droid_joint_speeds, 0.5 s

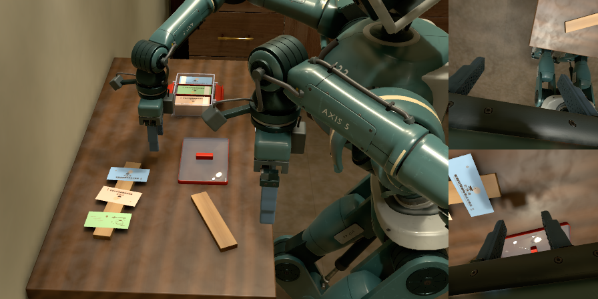R joints 104 19 -112 85 -75 75 61, 494 -68 64, -1 0 -100, 2 -100 0, 54. L joints 29 116 6 129 132 -102 38, 239 341 283, 0 0 -100, 0 -100 0, 110. Torso joints 331. Base. Camera 256 1009 849, 6 -80 -60, -100 -9 1

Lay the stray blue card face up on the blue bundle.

[-0.11, -0.40, 0.07, -0.45, 0.05, 0.06, -0.01, 0.51, 0.00, 0.00, 0.00, 0.00, 0.00, 0.00, 0.00, 0.00, 0.000, 0.000, 0.000, 0.000]
